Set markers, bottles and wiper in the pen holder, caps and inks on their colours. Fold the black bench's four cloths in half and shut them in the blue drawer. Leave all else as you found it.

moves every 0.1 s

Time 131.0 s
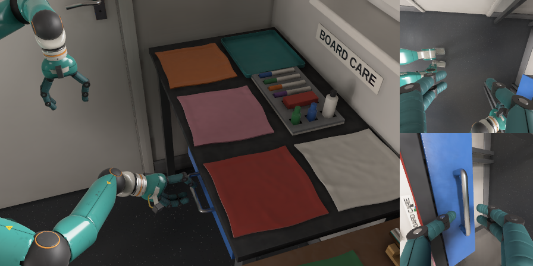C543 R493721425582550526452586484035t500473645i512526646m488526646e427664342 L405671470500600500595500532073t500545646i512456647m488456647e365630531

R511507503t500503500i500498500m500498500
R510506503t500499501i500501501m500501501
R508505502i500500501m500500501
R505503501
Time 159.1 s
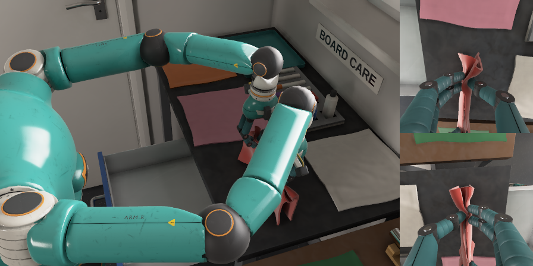C543 R548675397500600500404500470002t500491643i512510645m488510645e509633335 L537675434500600500595500530004t500510643i512489645m488489646e472628469

R500486499 L500486501
R500487499 L500487500
R500488499 L500488500
R500491500 L500491501
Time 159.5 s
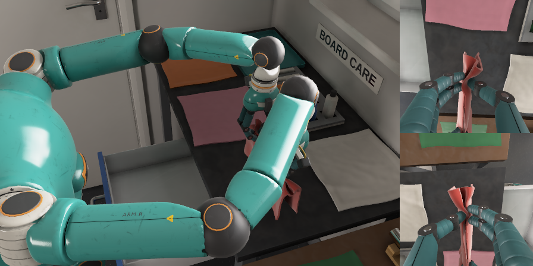C543 R548669397500600500404500470002t500491643i512510645m488510645e509630336 L537669434500600500595500530004t500510643i512489645m488489646e472625468

R501494500 L500494501
L500497501
hold
hold
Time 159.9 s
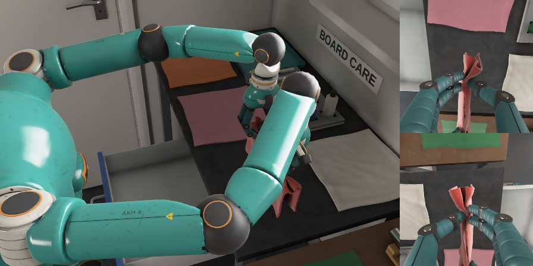C543 R548667397500600500404500470002t500491643i512510645m488510645e508630337 L537667434500600500595500530004t500510643i512489645m488489646e472624467

hold
hold
hold
hold
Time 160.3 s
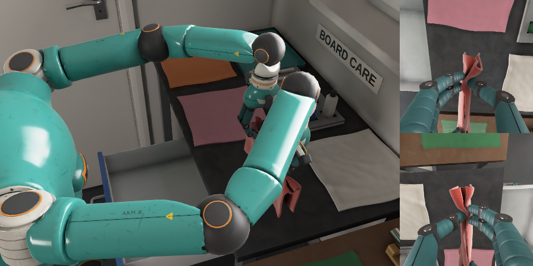C543 R548667397500600500404500470002t500491643i512510645m488510645e508630337 L537667434500600500595500530004t500510643i512489645m488489646e472624467

hold
hold
hold
hold
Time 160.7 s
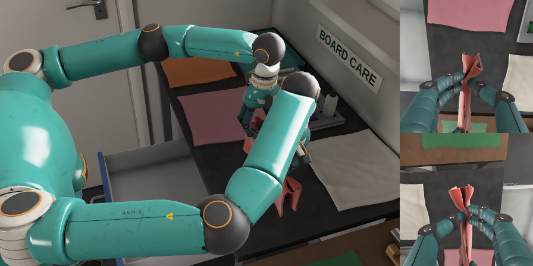C543 R548667397500600500404500470002t500491643i512510645m488510645e508630337 L537667434500600500595500530004t500510643i512489645m488489646e472624467

hold
hold
hold
hold
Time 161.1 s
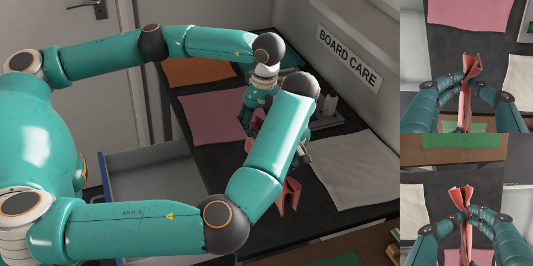C543 R548667397500600500404500470002t500491643i512510645m488510645e508630337 L537667434500600500595500530004t500510643i512489645m488489646e472624467

hold
hold
hold
hold
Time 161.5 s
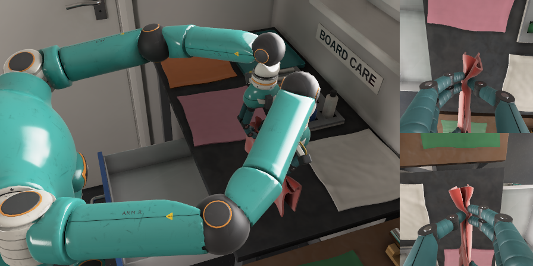C543 R548667397500600500404500470002t500491643i512510645m488510645e508630337 L537667434500600500595500530004t500510643i512489645m488489646e472624467

hold
hold
hold
hold
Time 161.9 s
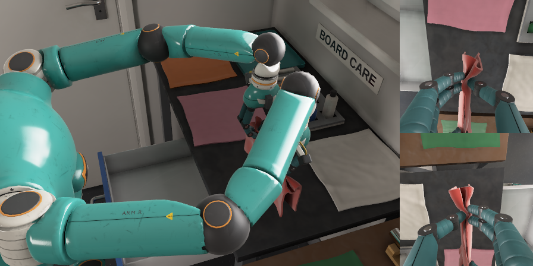C543 R548667397500600500404500470002t500491643i512510645m488510645e508630337 L537667434500600500595500530004t500510643i512489645m488489646e472624467

hold
hold
R492500500 L492500501
R483500500e498495488 L482500502
R475500501e497491485 L475500503
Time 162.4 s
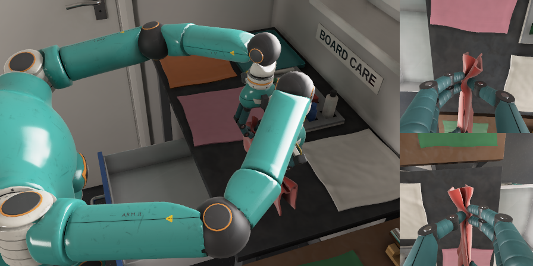C543 R544667397500600500404500470002t500491643i512510645m488510645e508629335 L533667434500600500595500530004t500510643i512489645m488489646e471625472

R471500501500499500500e497494485 L470500503
R469500501e498497488 L468499503
R469501501e498499490 L468501503e489497528
R470500501 L468501504e489491524
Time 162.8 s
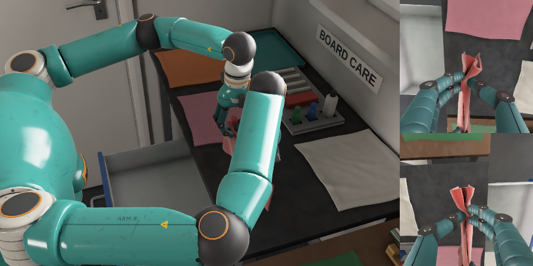C543 R531667398500600500405500469002t500491643i512510645m488510645e507627329 L520667435501600500595499530004t500510643i512489645m488489646e466625485

R470500501 L468500503e489493522
R469501500 L468501503
R469501500 L468501503
R469502500499500501500 L468502503
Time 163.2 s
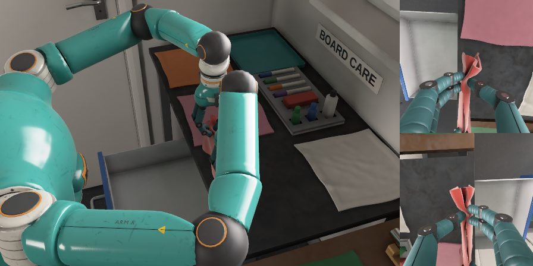C543 R518667399500600501405501469002t500491643i512510645m488510645e507626327 L506667435501600500595499530004t500510643i512489645m488489646e461623494

R469503500 L468503503500499502500
R470504499499500503500 L468503503500499503500
R469504499498500504500 L468504502499500504500
R470505499498500504500 L469506502499500505500
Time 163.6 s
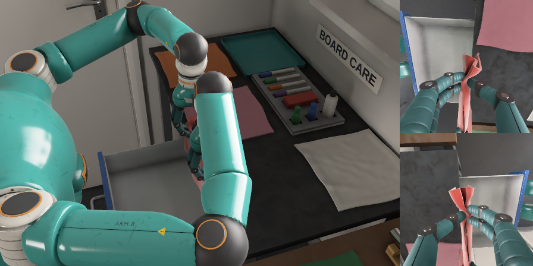C543 R505668399497600499405497469002t500491643i512510645m488510645e507627327 L493668436498600499595502531004t500510643i512489645m488489646e457623500

R469506498498500504500 L468506502499500505500
R469507498498500504500e501501501 L468506502499500505500m500516493
R469506498499500505500e500500502 L468506502499500505500e493503511
R469506498498500505500e501501503 L468506502500500505500e492500510
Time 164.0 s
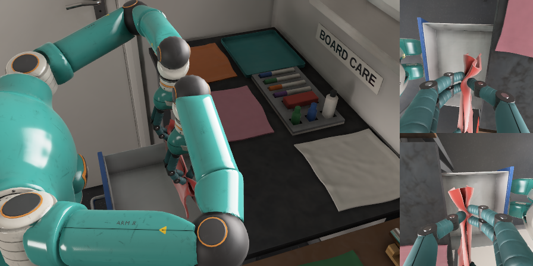C543 R491671399492600498405491469002t500491643i512510645m488510645e507627328 L479671435492600497595509531004t500510643i512489645m488489646e454625505

R470507498498500504500 L469506502500500504500
R470509497498500504500 L469509502499500505500
R471509497498500505500m500486494 L470509501499500505500
R473512497498500506500t500516492 L472512501499500506500
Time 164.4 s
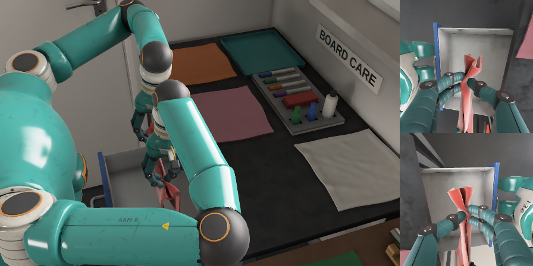C543 R478674399486599496406485469002t500491643i512510645m488510645e508629331 L466674435486599495594515530004t500509643i512489645m488489646e451626508

R476516496498500506500 L475515501499500506500i500515494
R481518495497500506500 L480518500498500507500
R485520495497500507500t500516492 L483520499498500508500
R488521495497500507500 L486521499498500508500t500483491
